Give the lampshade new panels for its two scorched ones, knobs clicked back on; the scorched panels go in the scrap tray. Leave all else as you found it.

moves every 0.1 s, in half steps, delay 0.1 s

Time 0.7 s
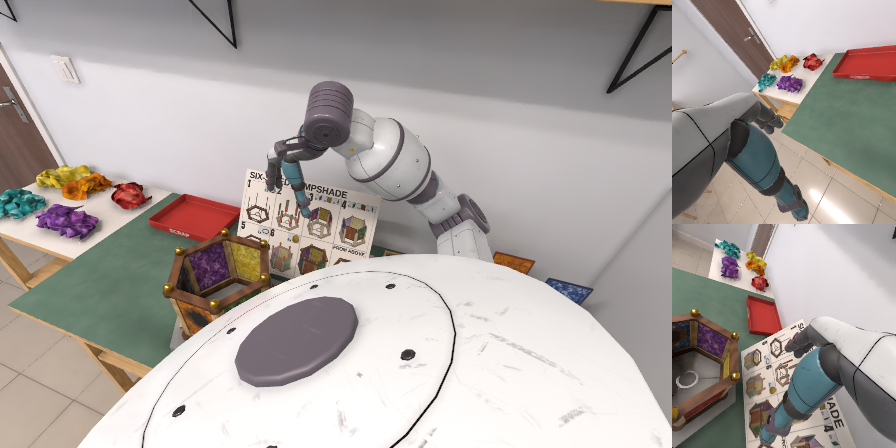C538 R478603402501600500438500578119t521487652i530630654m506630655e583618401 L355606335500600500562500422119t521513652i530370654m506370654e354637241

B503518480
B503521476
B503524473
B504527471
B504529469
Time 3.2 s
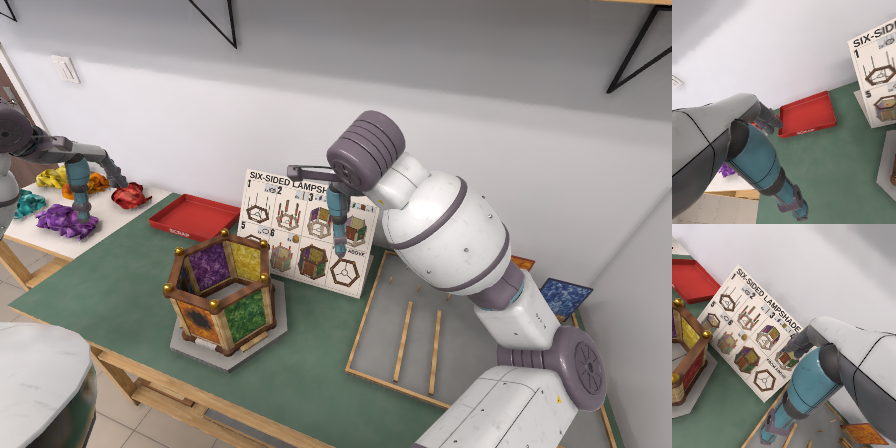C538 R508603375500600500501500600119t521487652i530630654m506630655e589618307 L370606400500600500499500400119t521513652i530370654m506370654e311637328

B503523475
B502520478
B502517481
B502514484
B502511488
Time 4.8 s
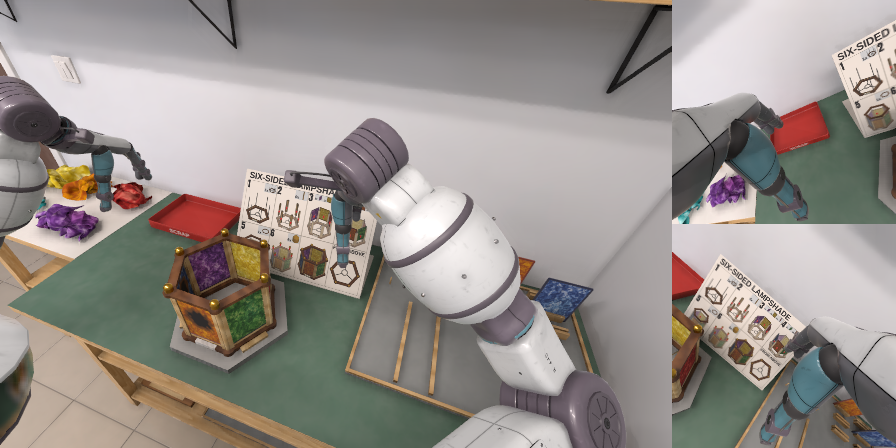C538 R511603369500600500512500599119t521487652i530630654m506630655e584617294 L377606409500600500488500401119t521513652i530370654m506370654e310636343

R500472497e502466490 L500470497e503474497
R500466497e502462490 L500466497e503468497
R500458500e501454492 L500458500e503462497
R500450500e500450494 L500452500e504456499
R500448500e499450496 L500448500e506454500
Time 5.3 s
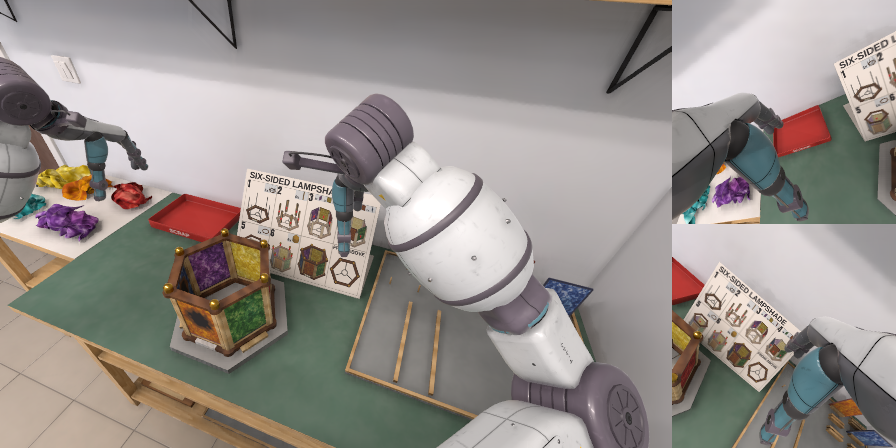C538 R511593369500600500512500599119t521487652i530630654m506630655e585605293 L377596409500600501488501401119t521513652i530370654m506370654e311626342

R499452498e499452496 L500450500e504456499
R500454500502500499500e499454496 L500454500e503458497
R500456500e500456494 L500458500e502460496
R500456500e500454494 L500456500503500500500e502458496
R500460500e501456492 L500458500e500460494
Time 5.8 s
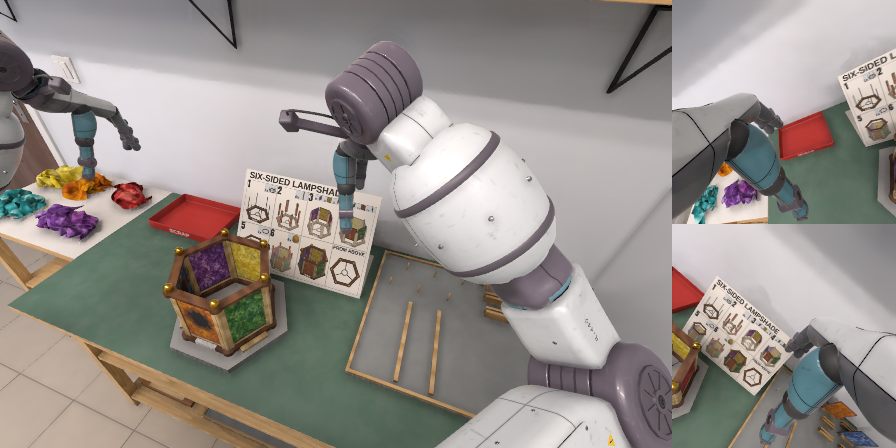C538 R511580369501600500512500599119t521487652i530630654m506630655e584592292 L377583409500600501488501401119t521513652i530370654m506370654e312614342

R500454500e499454493 L502454499e503456497
R500454500e499454493 L500456500e502456496
R500456500501500502500e501454492 L500456500e502456496
R500458500e501456492 L500458500e502458496
R499458498e499456493 L499456498e502458496
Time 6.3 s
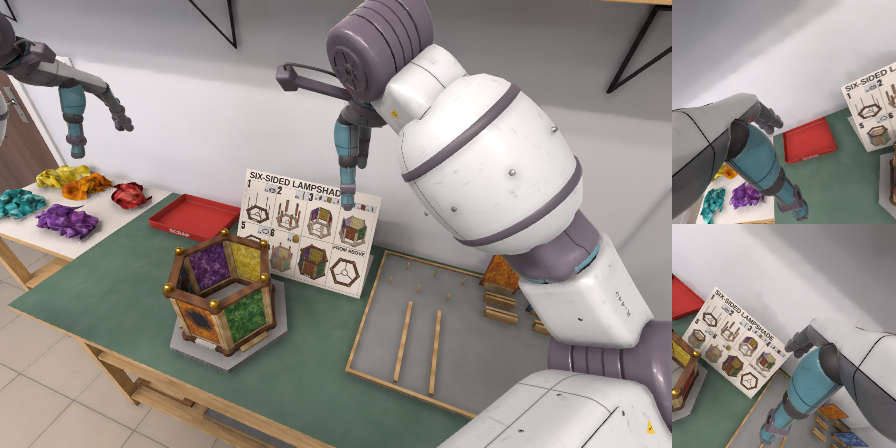C538 R511568369500600501512499599119t521487652i530630654m506630655e584579290 L377570409500600502488502401119t521513652i530370654m506370654e313602341

R499460498e499456493 L499458498e500458494
R500460500e499456493 L500460500e501458492
R500456500e499452490 L500458500e501454492
R500452500502500499500e499448490 L500452500e501452492
R500456497e500450487 L500456497e501454489
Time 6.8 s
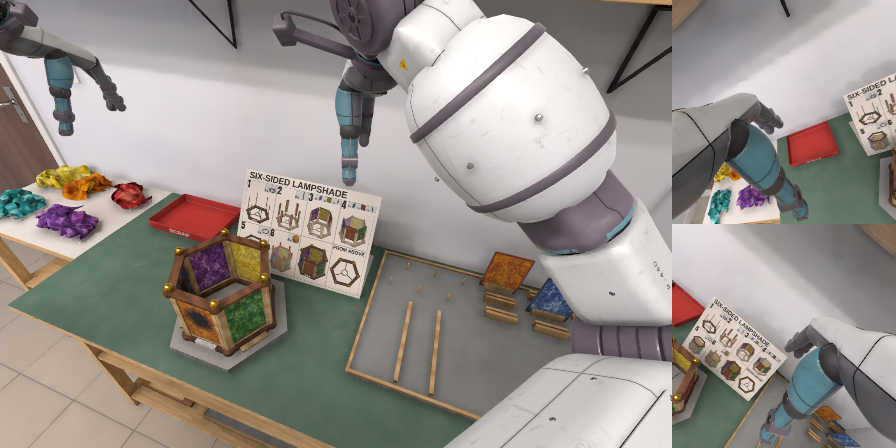C538 R510556369500600501512499599119t521487652i530630654m506630655e584566288 L377558408500600502488502401119t521513652i530370654m506370654e313590339

R500454497e498448486 L500452497e501452489
R500454500e498446486 L500454500502500499500e500452487
R500456500e498448486 L500456500e501454486
R499458498e498452483 L499460498e501454483
R499456498e497448481 L502454499e501448483
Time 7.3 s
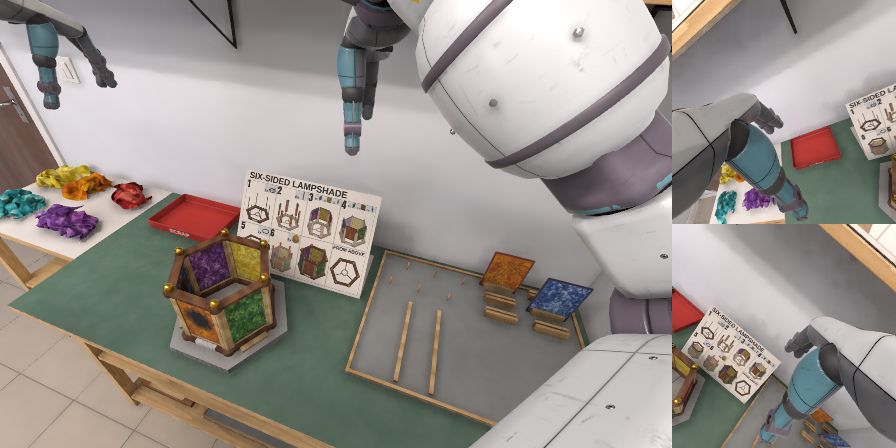C538 R511544368501600501512499599119t521487652i530630654m506630655e583552284 L377546408501600502488502401119t521513652i530370654m506370654e314577335

R500458500e497448479 L502458499e503450482
R500460500e496450477 L499462498e503454479
R500462500e495450476 L500464500e503454476
R500466500e493450474 L500468503e505454475
R500476503e492456472 L500478503e505460472
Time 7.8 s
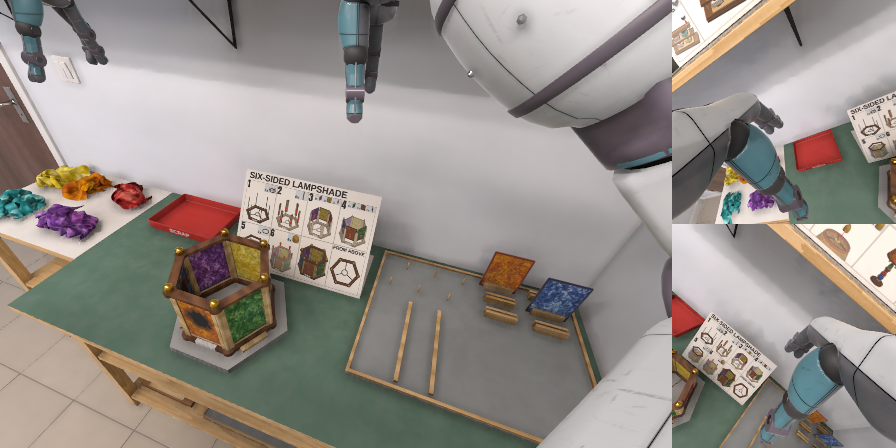C538 R510533368501600501512499599119t521487652i530630654m506630655e581538278 L377535408501600502488502401119t521513652i530370654m506370654e315564330

R500488503498500501500e492466475 L500490503498500501500e506470474
R500498503e494482484 L500498503e507484483
R501508504e498496494 L501508504497500500500
R500508506500500500500 L501510504
R501494504500500500500
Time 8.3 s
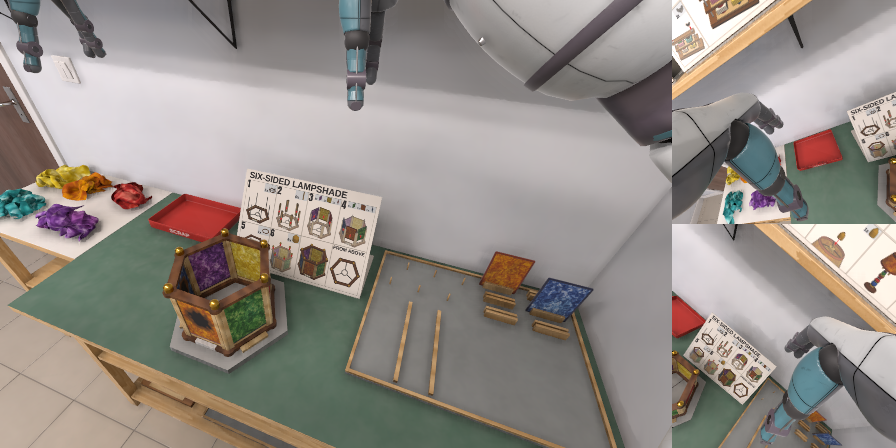C538 R511533369500600499512501599119t521487652i530630654m506630655e580534275 L377535409500600499488499401119t521513652i530370654m506370654e316561326

hold
hold
hold
Li499500500m500506500
R500498500 Li496500500m500535495
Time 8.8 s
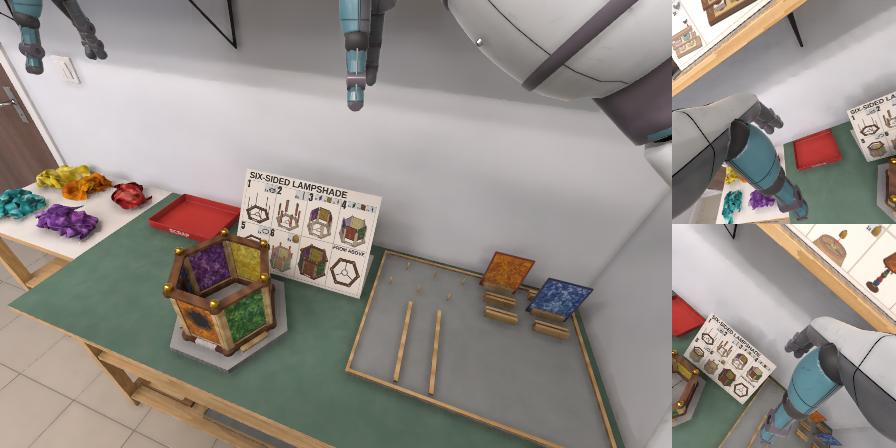C538 R511531369500600499512501599119t521487652i530630654m506630655e580533275 L377534409501600500488500401119t521514652i530370654m506370654e316560326

Li494500499m501565470
Li493500499m502563449
Lm503538447
hold
Lm501503487
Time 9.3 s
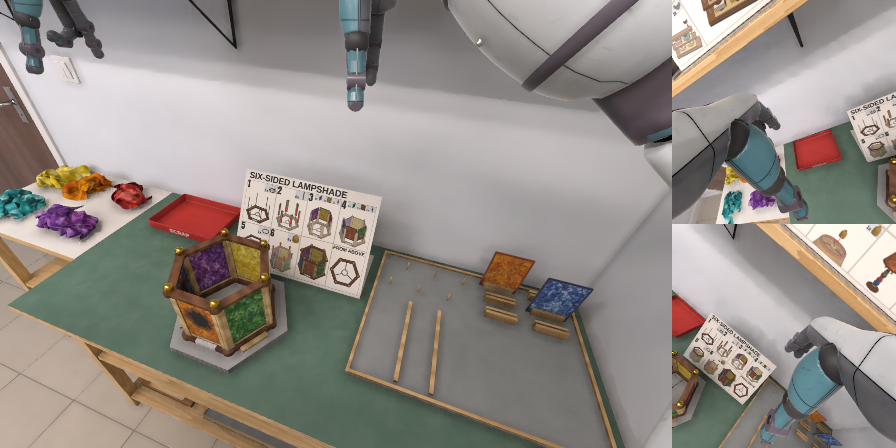C538 R511531369500600499512501599119t521487652i530630654m506630655e580533275 L377534409501600500488500401086t521514652i522371653m508444600e316560326

Lm500501496
hold
hold
Ri499500500m500495500
Ri496500500m500471496
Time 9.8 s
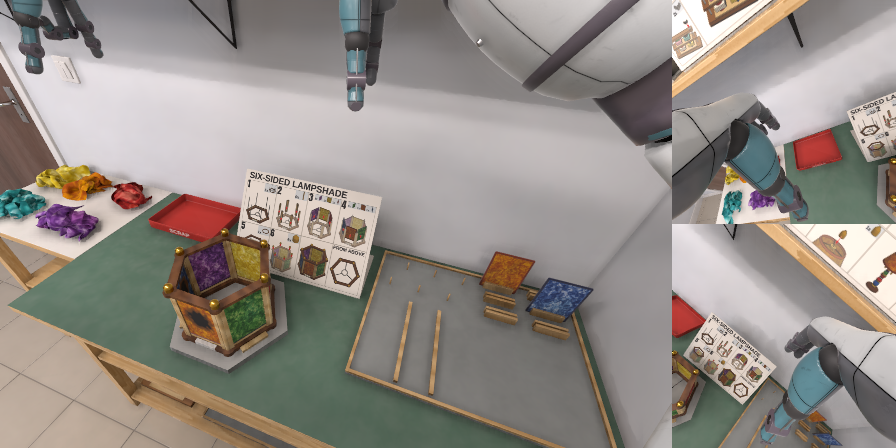C538 R511532369500600499512501599119t521487652i530630654m506630655e580533275 L377534409500600500488500401085t521514652i522370653m508446593e316560326

Ri494500499m501438475
Ri493500499m502437452
Rm502459448
Rm502484468
hold
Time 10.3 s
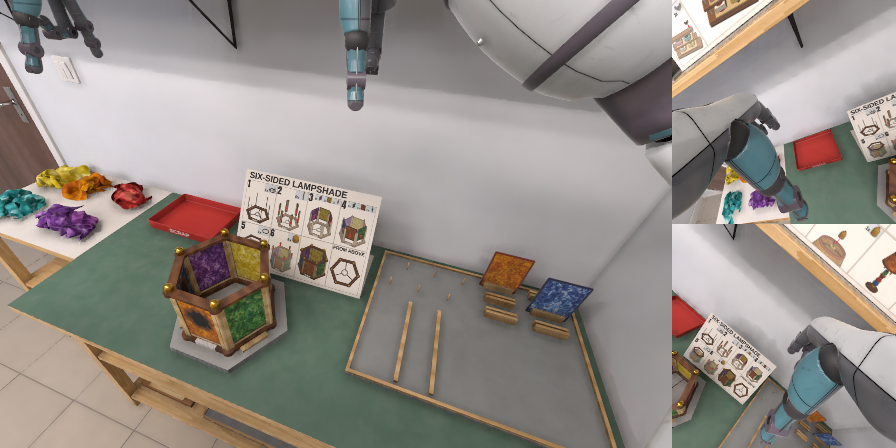C538 R511531369500600499512501599087t521486652i522629653m508558603e580533275 L377534409501600500488500401085t521514652i522370653m508446593e316560326

Rm501498493
hold
Rm500500496
hold
hold
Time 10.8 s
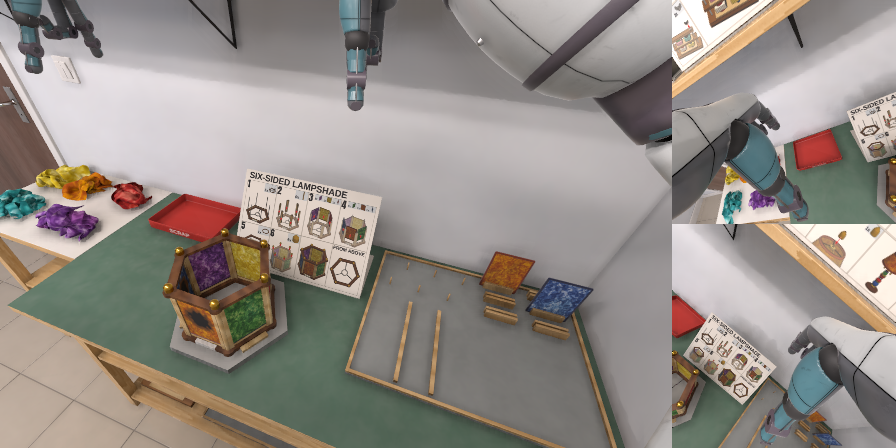C538 R511531369500600500512500599085t521486652i522630653m509555593e580533275 L377534409501600500488500401085t521514652i522370653m508446593e316560326

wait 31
R496502501500500503500
R490506501499500508500
R482510500498502513500
R475514498496502517500e502506496
R467516499497502521500e505504493
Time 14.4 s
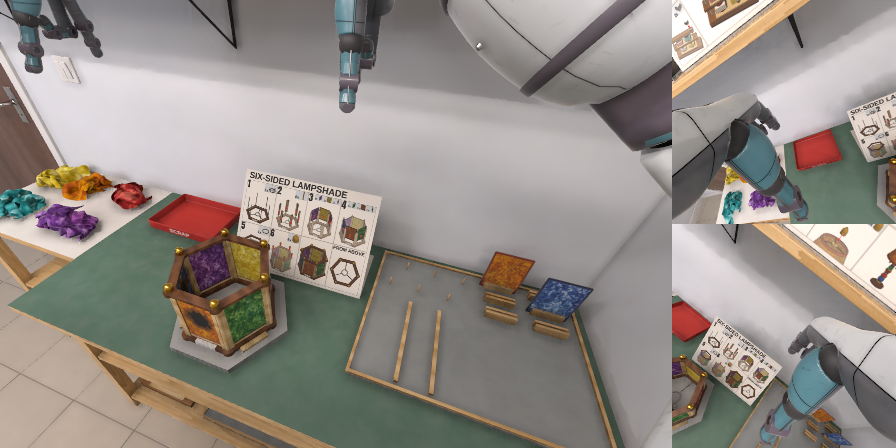C538 R506533369492600498512503599085t521486652i522630653m509555593e580535275 L377534409501600500488500401085t521514652i522370653m508446593e316560326

R462516499495504528500e503510492
R455520497492506533500e502516496
R448516495491506539500e505514490
R442520492488508545500e505518488
R441512490485510550500e505520488
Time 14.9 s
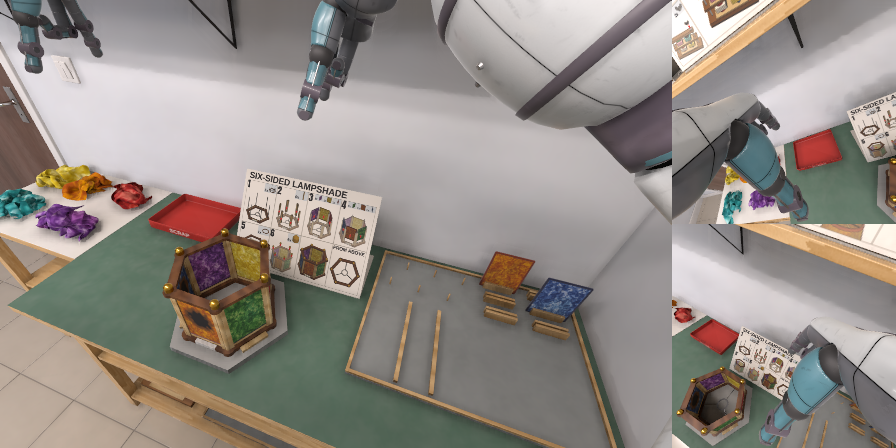C538 R492538367461591492515515598085t521486652i522629653m509555593e581538273 L377534409500600500488500401085t521514652i522370653m508446593e316560326

R439506487480514554500e505520485
R437506485476516558500e505524485
R436496487471518562500e505524485
R440490488467520566500e507524483
R444484490461522568500e507526481
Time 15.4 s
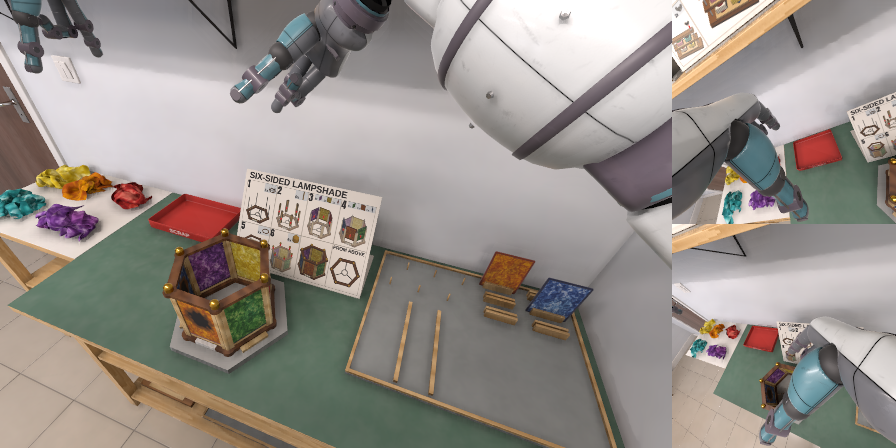C538 R473536363418555484513546588085t521486652i522629653m509555593e582544270 L377534409501600500488500401085t521514652i522370653m508446593e316560326

R452476494454524572500e506528479
R463468497448526574500e504526478
R476468505441528575500e506528476
R486466515435528577500e506528476
R498464523430528579500e506528476
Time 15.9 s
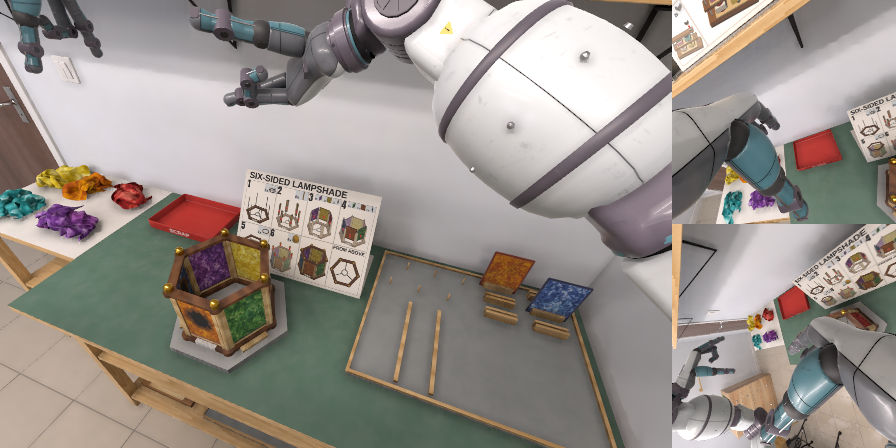C538 R463525364401485498486585551085t521486652i522629653m509555593e584551265 L377534409501600500488500401085t521514652i522370653m508446593e316560326

R506464529426528580500e504526478
R509466535425526581500e503524482
R509468535426522580500e501520486
R512474535429520577500e499516490 L500500500
R513486536429520574500e499516493
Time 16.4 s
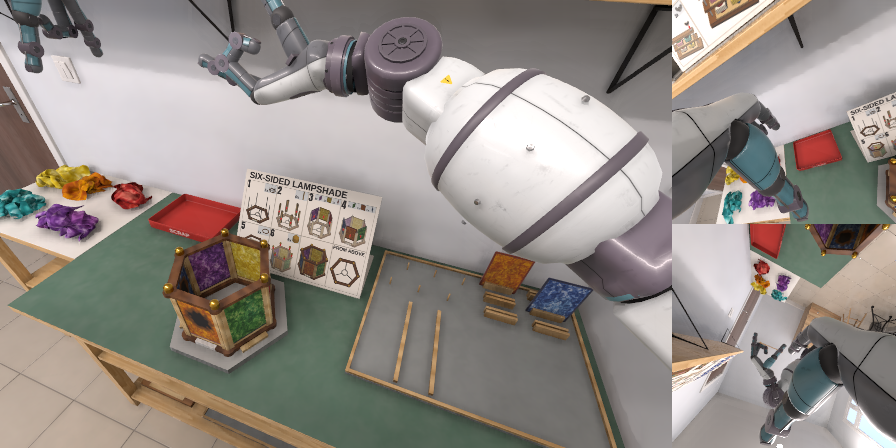C538 R466513376437439547431572502085t521486652i522629653m509555593e584556261 L377534409501600500488500401085t521514652i522370653m508446593e316560326

R516502537431518573500e499516496
R520520536430518571500e499516496
R522538534427518568500
R522550529426516567500
R520566523427518566500
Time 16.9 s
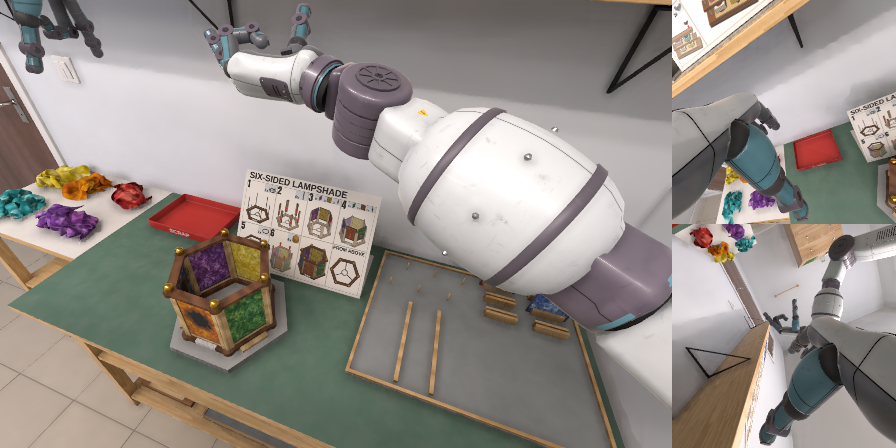C538 R473520387484463591401510487085t521486652i522629653m509555593e584558260 L377534409501600500488500401085t521514652i522370653m508446593e316560326

R517582517427518563500
R515594508428520560500e497512497
R510600496429520556500e500506497
R507606486431522552500e499506498
R503608476433522548500e499508498
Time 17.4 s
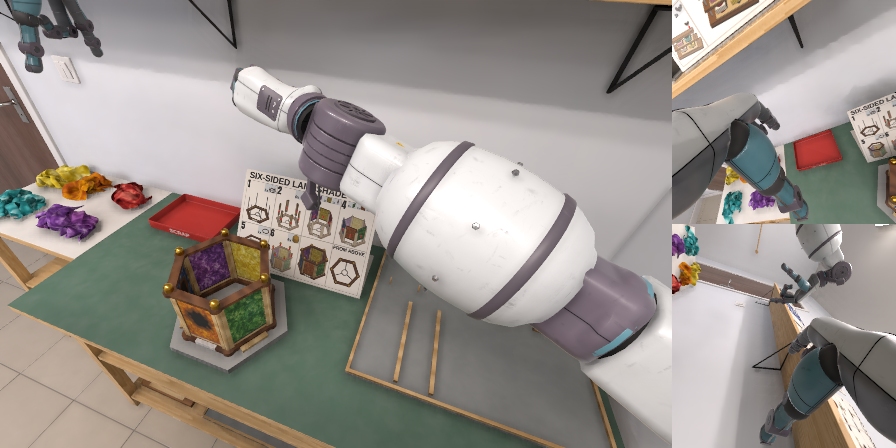C538 R478549388507528596412457519085t521486652i522629653m509555593e583562259 L377534409500600500488500401085t521514652i522370653m508446593e316560326

R500602466434522543500e499506498
R497602457436524539500e497506500
R496598453439524534500e497504500
R494590447444524530500e497504500
R494584441447524524500e497506500
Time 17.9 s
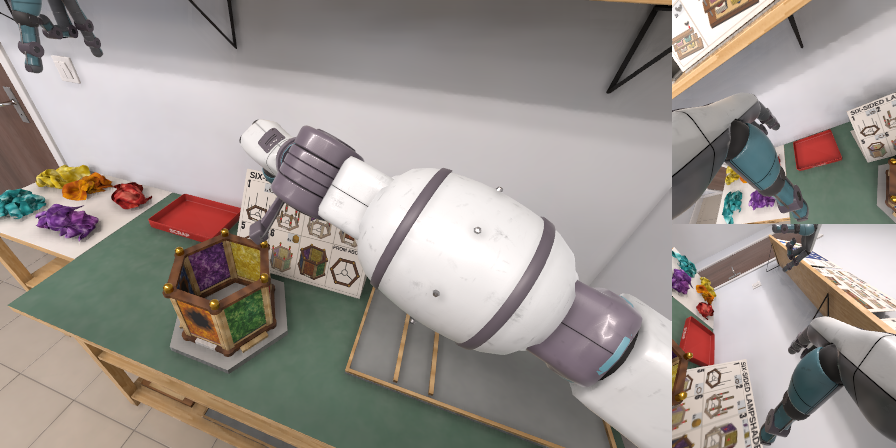C538 R478578375506578563438453563085t521486652i522629653m509555593e583564258 L377534409501600500488500401085t521514652i522370653m508446593e316560326

R495578439452522521500e498506501
R494566441455522518500e498504501
R496560443459520514500e497504503
R495546446464518510500e497502503
R497546447467516507500e497504503
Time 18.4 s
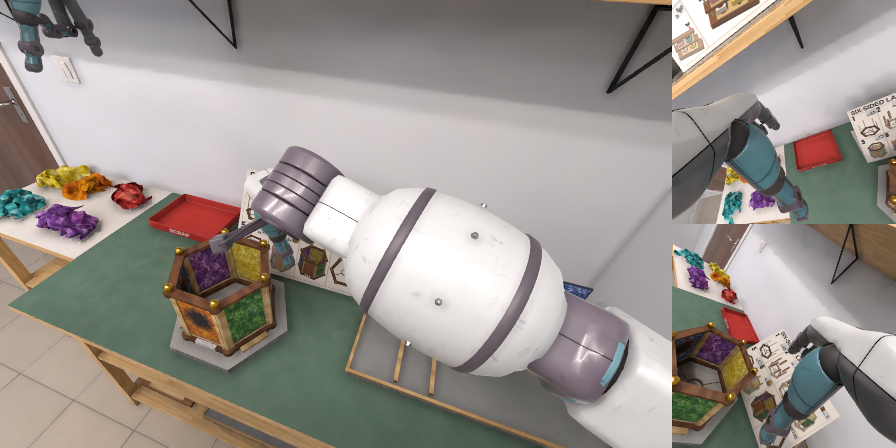C538 R476597357501596527459476588085t521486652i522629653m509555593e582566258 L377534409500600500488500401085t521514652i522370653m508446593e316560326

R498534454471514506500e498502504
R499528462477512504500e500502503
R498522470481510503500
R499514477486506502500
R500508484490504501500
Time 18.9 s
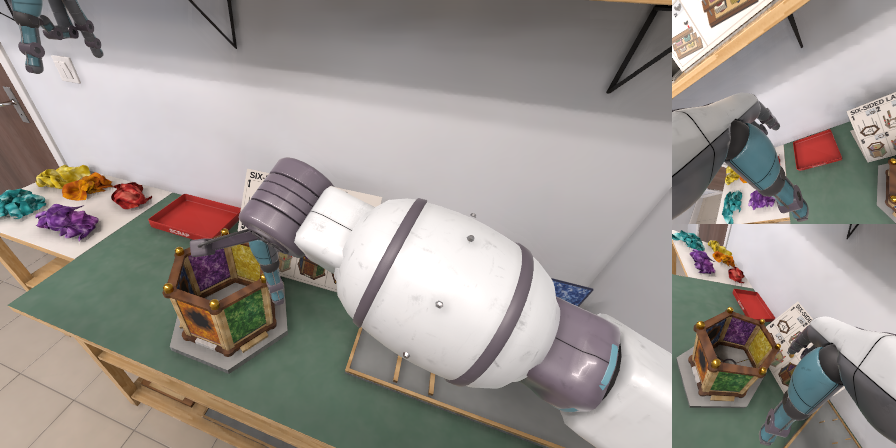C538 R476604346498600507470493595085t521486652i522629653m509555593e582567258 L377534409501600500488500401085t521514652i522370653m508446593e316560326

hold
R499500498
hold
hold
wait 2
B507500500
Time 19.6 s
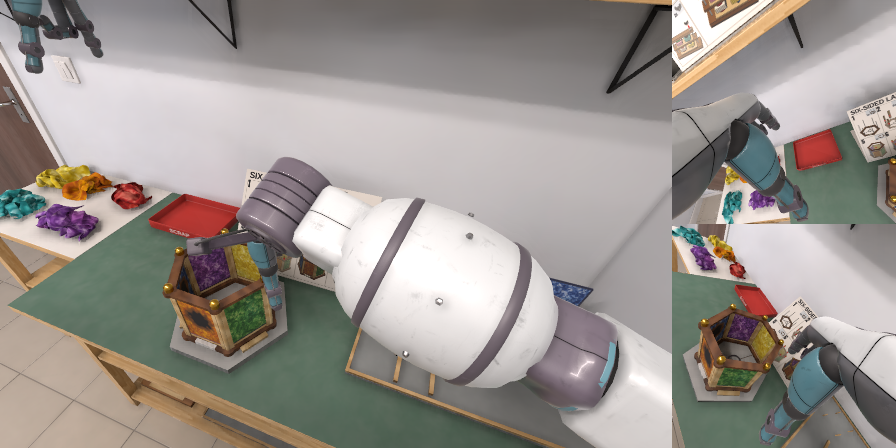C538 R476605345499600505471495595085t521486652i522629653m509555593e582567258 L377534409501600500488500401085t521514652i522370653m508446593e316560326

B520500500
B532501500
B534501500
B524500500
hold
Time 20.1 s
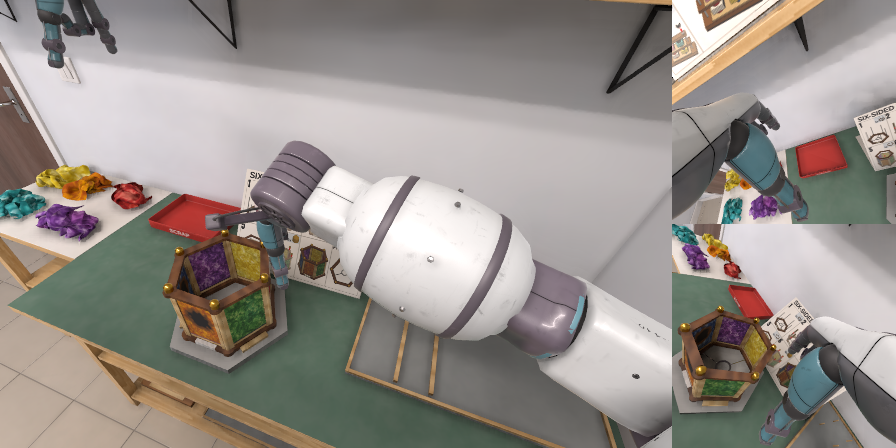C538 R477606361499600504471496595085t521486652i522629653m509555593e583567272 L378536425500600499488499401085t521514652i522370653m508446593e317561339

hold
hold
R500496487
hold
hold
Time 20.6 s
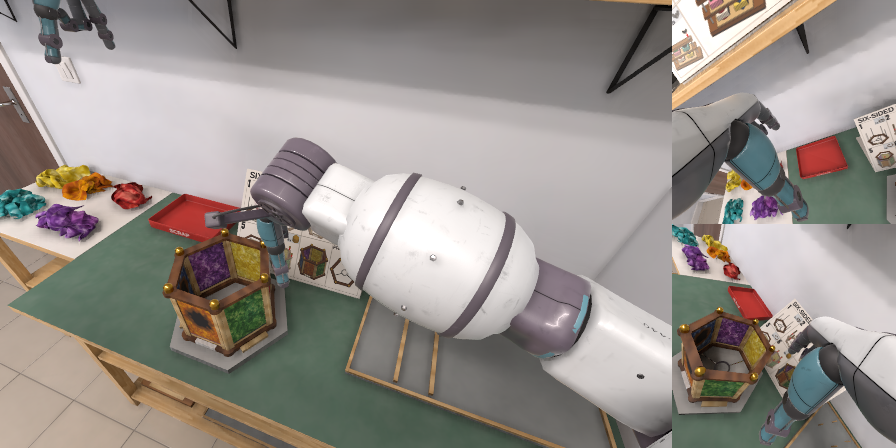C538 R477605357499600505471494595085t521486652i522629653m509555593e583567271 L378533420501600501488501401085t521514652i522370653m508446593e317560339

hold
hold
hold
hold
L500502503
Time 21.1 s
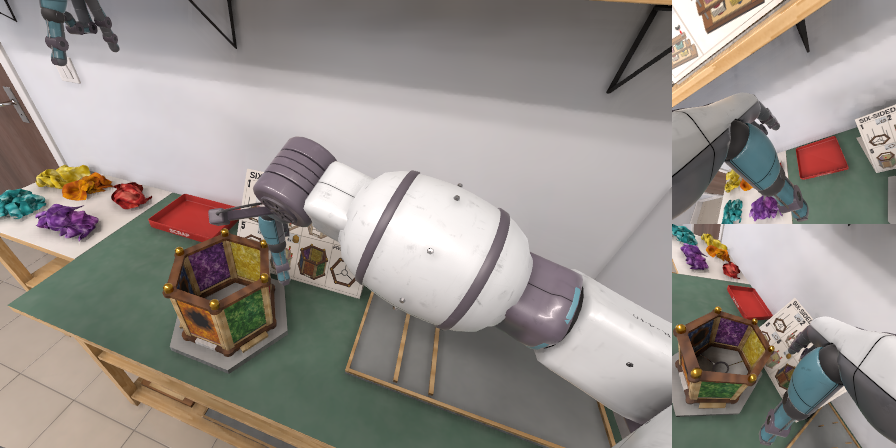C538 R477604358499600505471495595085t521486652i522629653m509555593e584567271 L378533421501600501488501401085t521514652i522370653m508446593e317560339

hold
R501500504
hold
hold
hold
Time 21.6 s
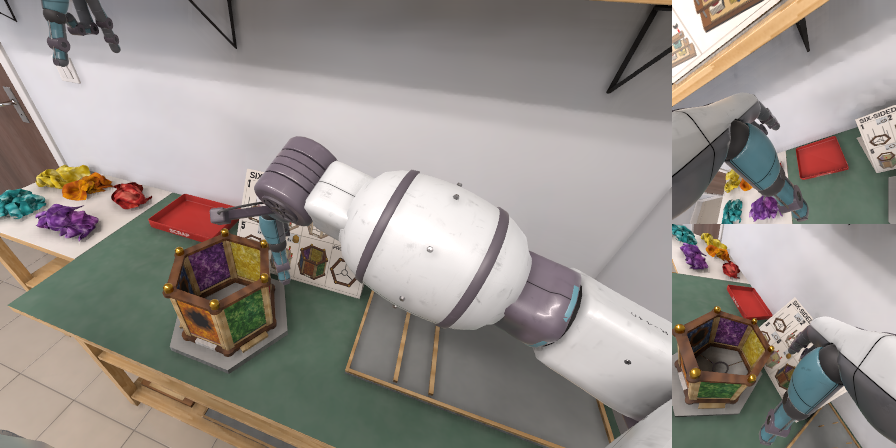C538 R477605359499600505471495595085t521486652i522629653m509555593e584567271 L378533422501600500488500401085t521514652i522370653m508446593e317560339

hold
hold
hold
hold
hold
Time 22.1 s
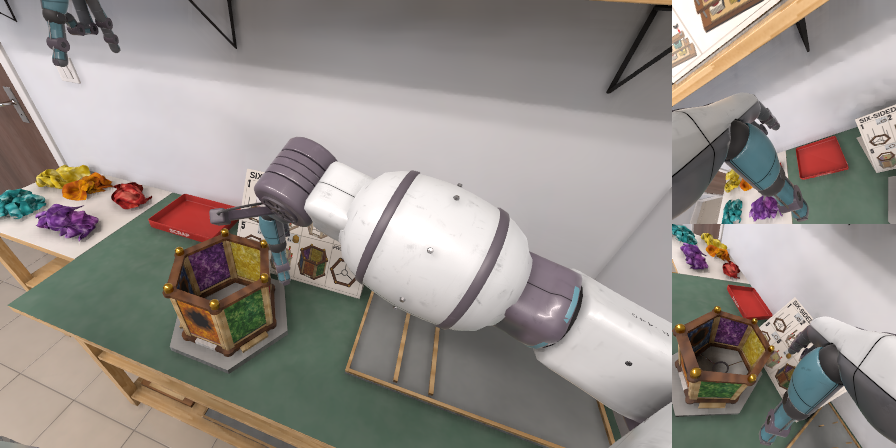C538 R477605359499600505471495595085t521486652i522629653m509555593e584567271 L378534422501600500488500401085t521514652i522370653m508446593e317560339

hold
hold
R498502501i500497501 L502504499i500503501
R497504503t500503501i500489502 L508518488500504500500t500497501i500511502e480504489
R497506503t500507502i500486502 L515536474500510500500t500493502i500514502e458504476
